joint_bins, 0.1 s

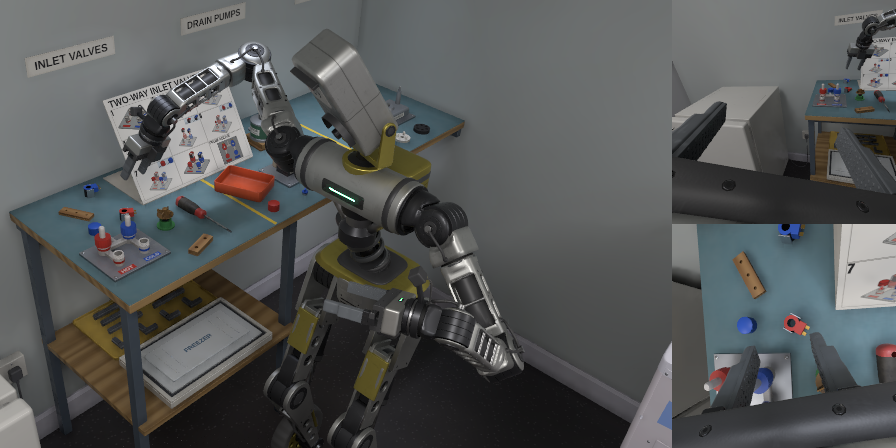R joints 53 127 -61 123 -97 65 90, 249 -572 156, 21 -37 -90, -97 -15 -17, 52. L joints 17 48 19 115 -55 75 -59, 387 229 304, 28 -96 -7, -91 -25 -34, 110. Torso joints 424. Base. Camera 1215 811 1154, -66 -49 -57, -64 76 8

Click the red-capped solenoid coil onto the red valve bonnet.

125 121 126 117 137 129 98 119 128 128 128 128 128 128 128 255 128 128 128 128
